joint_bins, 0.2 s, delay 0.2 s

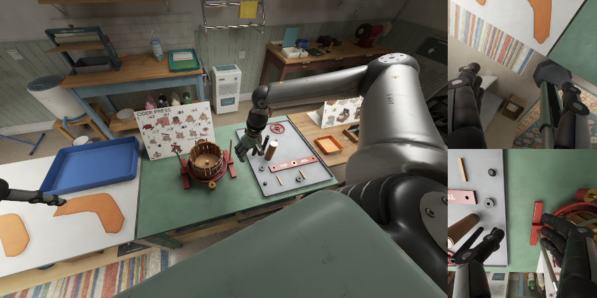R joints 103 57 -122 112 -66 -1 55, 477 -304 1001, 0 2 -100, 3 100 2, 59, tips 0 -39 145, 23 38 147, 0 38 147, -23 38 146. L joints -19 135 25 128 -74 28 -108, 406 387 1218, -6 20 -98, 24 -95 -21, 126, tips 0 76 145, 23 -74 147, 0 -74 147, -23 -74 147. Torso joints 873. Base. Head -24 52. Camera 138 -15 1593, 55 -26 -79, -41 -91 1

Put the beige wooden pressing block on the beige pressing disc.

130 141 126 107 126 133 92 120 128 128 128 128 128 128 128 128 128 128 128 128 128 128 128 128 128 128 128 255 128 128 128 128 128 128 128 128 128 128 128 128 128 128 128 128 128 128
